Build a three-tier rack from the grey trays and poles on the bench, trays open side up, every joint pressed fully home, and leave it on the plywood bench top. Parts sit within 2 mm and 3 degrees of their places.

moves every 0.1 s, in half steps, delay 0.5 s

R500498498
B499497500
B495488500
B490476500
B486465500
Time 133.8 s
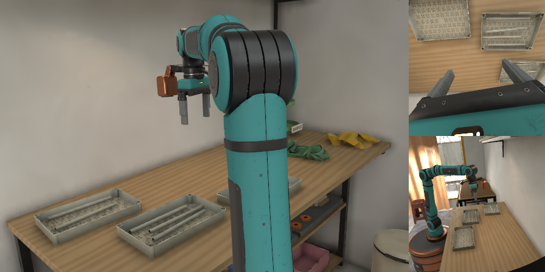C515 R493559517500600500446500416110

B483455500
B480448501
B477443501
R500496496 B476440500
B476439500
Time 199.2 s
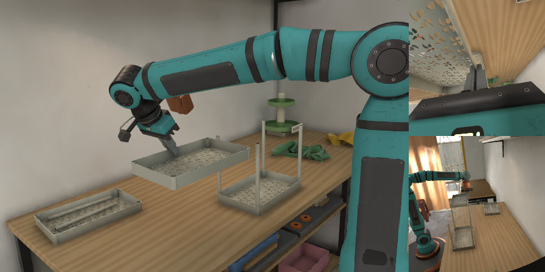C515 R482570482536585538428500570002

R599494575
R597502577502498498500
R591508575502498498500
R585510568
R568510555
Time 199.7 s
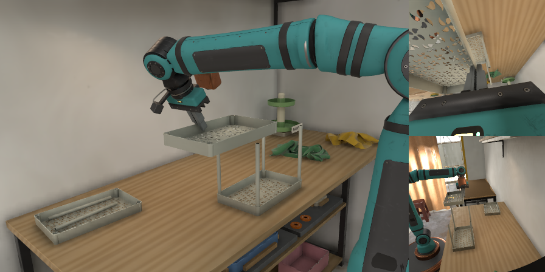C515 R503559494535585538427500568002

R549508542
R526504522
R511500509
hold
hold
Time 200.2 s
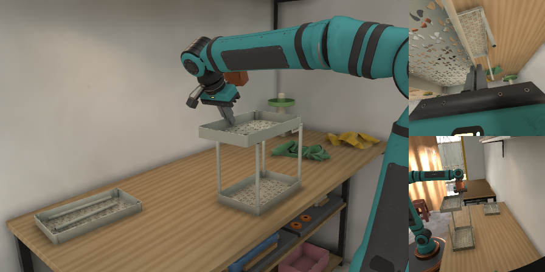C515 R523560510535585538426500567002

hold
hold
hold
hold
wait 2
R509492515504498502500
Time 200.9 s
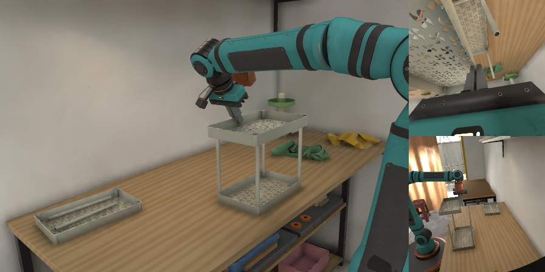C515 R526561514536585539426500567002

R518486533508498507500
R532476558513500513500
R540468579517500519500
R547462594521500522500
R545464594521500522500
R527482574517500515500
R506502553509500509500
R492514529
R491516515502500500500
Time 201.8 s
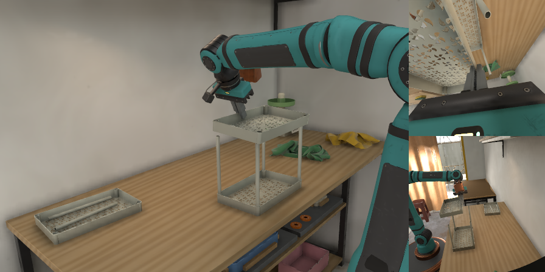C515 R531557525527585546426488566002

R492514505
R494512504
hold
R498502502
R496498502
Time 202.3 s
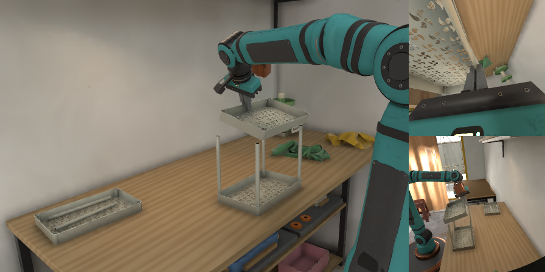C515 R535556540520582553428475565002

R494498504
R496502502
R498508500496500496500
R498522500491500489500
R496530502485500485500
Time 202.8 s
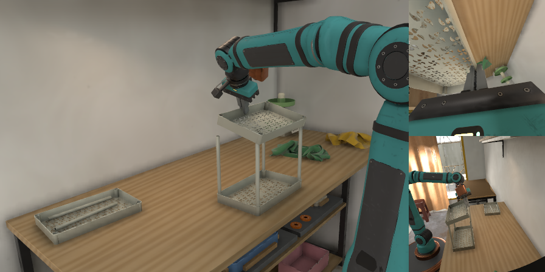C515 R534559541520582554428475565002

R496526502487500487500
hold
hold
hold
hold
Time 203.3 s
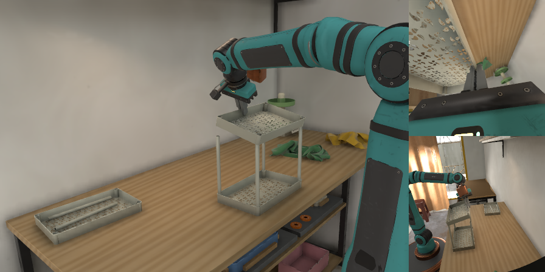C515 R532560542522583552427478565002

hold
R500498498
hold
hold
R500504496498500496500
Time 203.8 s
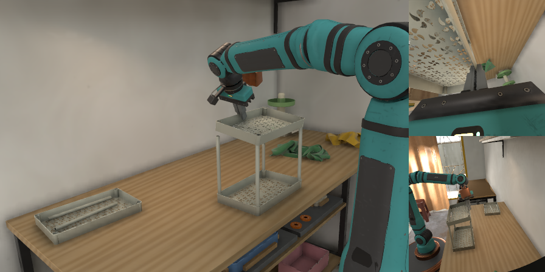C515 R532564542526584547426486566002

R498510498497500492500
R498516498495500490500
R500514498495500490500
hold
R500500498
hold
R500498498
hold
